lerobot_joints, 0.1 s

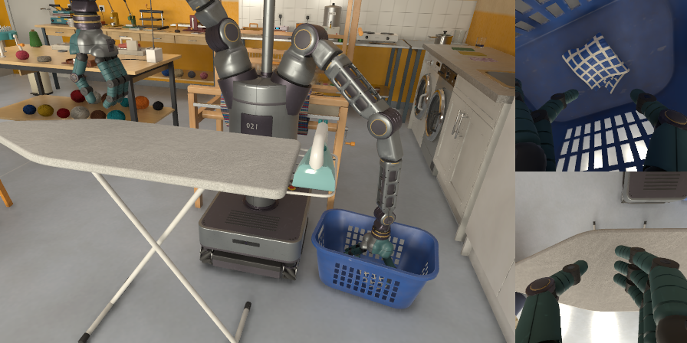R joints 32 16 12 105 -27 55 -96, 561 -484 984, 0 1 -100, 0 100 1, 60, tips 0 -45 232, 37 42 235, 0 43 235, -37 43 235. L joints 67 103 -14 55 -131 -6 -51, 200 629 89, 0 0 -100, 52 86 0, 119, tips 0 83 232, 37 -164 207, 0 -65 235, -37 -164 207. Torso joints 16. Camera 1642 345 1340, -87 -19 -46, -23 97 3
{"right_j1.pos": 32.2, "right_j2.pos": 15.5, "right_j3.pos": 12.3, "right_j4.pos": 105.2, "right_j5.pos": -26.6, "right_j6.pos": 55.5, "right_j7.pos": -95.9, "right_grip.pos": 30, "right_thumb_x.pos": 0.0, "right_thumb_y.pos": -45.4, "right_thumb_z.pos": 232.2, "right_index_x.pos": 36.8, "right_index_y.pos": 42.4, "right_index_z.pos": 234.7, "right_middle_x.pos": 0.0, "right_middle_y.pos": 42.5, "right_middle_z.pos": 234.6, "right_ring_x.pos": -36.8, "right_ring_y.pos": 43.0, "right_ring_z.pos": 234.6, "left_j1.pos": 67.3, "left_j2.pos": 102.7, "left_j3.pos": -14.3, "left_j4.pos": 55.0, "left_j5.pos": -130.7, "left_j6.pos": -5.9, "left_j7.pos": -51.5, "left_grip.pos": 59, "left_thumb_x.pos": 0.0, "left_thumb_y.pos": 82.5, "left_thumb_z.pos": 232.1, "left_index_x.pos": 36.8, "left_index_y.pos": -164.1, "left_index_z.pos": 206.7, "left_middle_x.pos": 0.0, "left_middle_y.pos": -64.9, "left_middle_z.pos": 234.7, "left_ring_x.pos": -36.8, "left_ring_y.pos": -164.1, "left_ring_z.pos": 206.7, "t1.pos": 15.7}

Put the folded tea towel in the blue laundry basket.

{"right_j1.pos": 32.2, "right_j2.pos": 15.5, "right_j3.pos": 12.3, "right_j4.pos": 105.2, "right_j5.pos": -26.6, "right_j6.pos": 55.5, "right_j7.pos": -95.9, "right_grip.pos": 30, "right_thumb_x.pos": 0.0, "right_thumb_y.pos": -45.8, "right_thumb_z.pos": 232.3, "right_index_x.pos": 36.9, "right_index_y.pos": 42.5, "right_index_z.pos": 234.6, "right_middle_x.pos": 0.0, "right_middle_y.pos": 42.6, "right_middle_z.pos": 234.6, "right_ring_x.pos": -36.9, "right_ring_y.pos": 42.6, "right_ring_z.pos": 234.5, "left_j1.pos": 66.9, "left_j2.pos": 103.0, "left_j3.pos": -15.0, "left_j4.pos": 54.4, "left_j5.pos": -130.7, "left_j6.pos": -6.4, "left_j7.pos": -51.2, "left_grip.pos": 49, "left_thumb_x.pos": 0.0, "left_thumb_y.pos": 72.5, "left_thumb_z.pos": 232.1, "left_index_x.pos": 36.9, "left_index_y.pos": -164.0, "left_index_z.pos": 206.8, "left_middle_x.pos": 0.0, "left_middle_y.pos": -52.9, "left_middle_z.pos": 234.7, "left_ring_x.pos": -36.9, "left_ring_y.pos": -163.8, "left_ring_z.pos": 206.8, "t1.pos": 15.8}
